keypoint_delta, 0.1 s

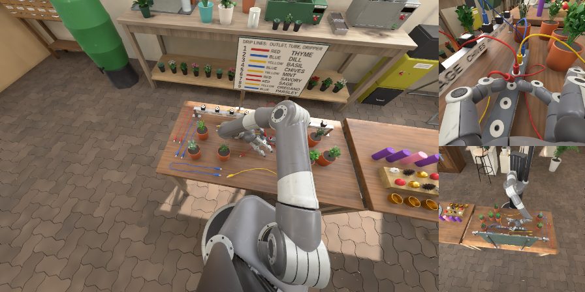R 292 798 519, 91 39 11, 9 7 -99, 18, tips 0 -22 158, 30 115 165, 0 19 160, -30 121 160. Base. Head 35 61. Camera 857, 0 87 49, 100 0 0

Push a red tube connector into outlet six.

R502494500499500505499501496t500500500i500506495m500500500r500502498 B500500500
